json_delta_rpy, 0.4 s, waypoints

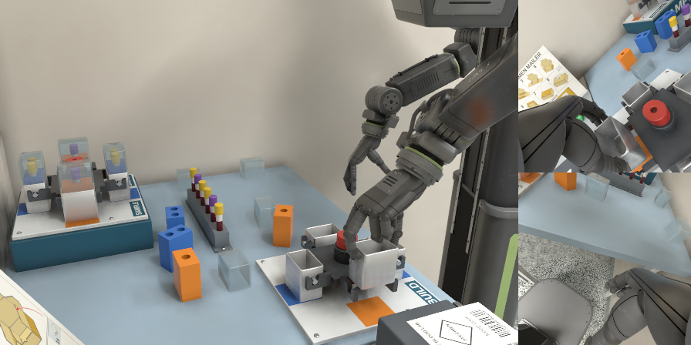R 118 -128 838, -39 22 -90, 92 1 -39, 81, tips 13 -10 103, 18 89 104, 3 90 105, -11 90 102, -24 88 86. L 222 340 935, -1 1 -100, -93 -38 0, 52, tips 13 -6 105, 20 -71 105, 5 -71 105, -8 -36 47, -18 -35 43. Base. Camera 383 956 1287, 1 -93 -36, -100 -1 0

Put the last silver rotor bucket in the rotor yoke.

{"right": {"position": {"x": 0.1, "y": -0.1, "z": 0.0}, "rotation": {"roll": 0.1, "pitch": 0.1, "yaw": 0.0}, "thumb": {"thumb_x": -0.1, "thumb_y": 0.0, "thumb_z": 0.0}}, "left": {"position": {"x": -0.1, "y": -0.1, "z": -24.8}, "grip": 0.47, "thumb": {"thumb_x": 2.2, "thumb_y": -28.2, "thumb_z": -4.2}, "index": {"index_x": -1.1, "index_y": 14.7, "index_z": -1.0}, "middle": {"middle_x": 0.2, "middle_y": 12.4, "middle_z": -2.4}, "ring": {"ring_x": -0.1, "ring_y": 0.8, "ring_z": 0.6}, "little": {"little_x": 0.2, "little_y": -0.1, "little_z": 0.1}}}
